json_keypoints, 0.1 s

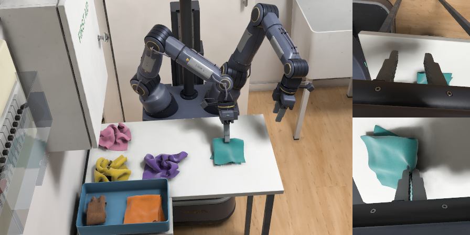R 432 132 909, 52 0 -86, -86 1 -52, 3. L 395 335 989, 0 -21 -98, 100 -1 1, 42. Base. Camera 1709 -53 2169, -75 -1 -66, 3 100 -5
{"right": {"points": [369.7, 132.5, 1011.6, 441.5, 132.3, 914.7, 421.7, 132.5, 902.8]}, "left": {"points": [394.7, 359.9, 1106.4, 426.0, 334.3, 989.2, 364.4, 334.7, 988.9]}, "base": [0.0, 0.0, 0.000]}

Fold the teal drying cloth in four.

{"right": {"points": [360.6, 133.1, 1007.2, 432.5, 132.8, 910.6, 414.8, 132.9, 899.6]}, "left": {"points": [394.8, 359.9, 1106.3, 426.1, 334.3, 989.2, 364.4, 334.7, 988.9]}, "base": [0.1, 0.1, 0.000]}
